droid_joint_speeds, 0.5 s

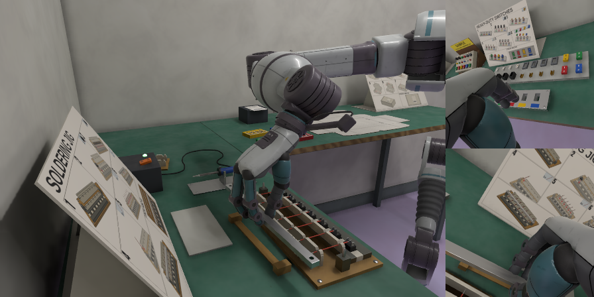R joints 110 68 -80 109 47 -81 81, 760 -438 866, 1 0 -100, 80 -60 1, 10, tips 21 40 153, 34 70 155, 9 72 154. L joints 122 30 -75 113 58 -98 77, 719 -23 1033, 0 0 -100, -100 0 0, 119, tips 22 14 152, 30 -130 154, 6 -130 154. Torso joints 340. Camera 1232 -228 1174, -80 -50 -32, -52 85 -3

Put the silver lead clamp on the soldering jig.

[0.00, 0.09, -0.01, 0.41, -0.02, -0.26, 0.31, 1.00, 0.000, 0.000, 0.000, 0.000, 0.000, 0.000, 0.000, 0.000, 0.000, 0.00, 0.00, 0.00, 0.00, 0.00, 0.00, 0.00, 0.00, 0.000, 0.000, 0.000, 0.000, 0.000, 0.000, 0.000, 0.000, 0.000, 0.000]
